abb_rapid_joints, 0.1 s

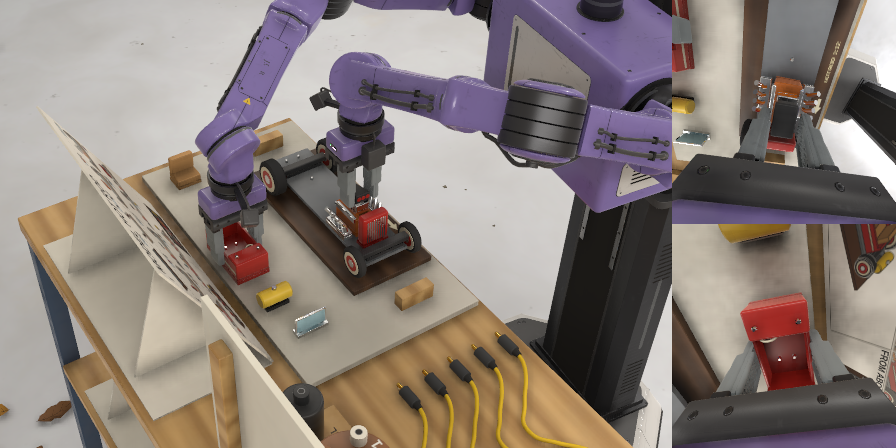R joints 102 15 58 65 90 83 -79, 606 -101 819, 0 0 -100, 99 14 0, 57. L joints 118 7 67 97 94 82 -26, 413 -55 899, 0 0 -100, -99 -13 0, 34. Torso joints 669. Base. Camera 969 1025 1914, -32 -67 -67, -90 43 0
T_ROB_R: MoveAbsJ [102.0,15.0,58.4,65.1,89.8,83.3,-79.2], vmax, fine, tool0;
T_ROB_R: g_MoveTo 57.4;
T_ROB_L: MoveAbsJ [118.4,6.7,66.9,97.4,93.8,82.3,-26.3], vmax, fine, tool0;
T_ROB_L: g_MoveTo 33.9;
Set_torso [668.7];
Set_base [0.0,0.0,0.0];

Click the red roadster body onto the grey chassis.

T_ROB_R: MoveAbsJ [102.5,15.2,58.5,65.3,89.8,83.6,-79.2], vmax, fine, tool0;
T_ROB_R: g_MoveTo 47.2;
T_ROB_L: MoveAbsJ [118.6,6.6,66.7,97.4,94.1,82.1,-26.3], vmax, fine, tool0;
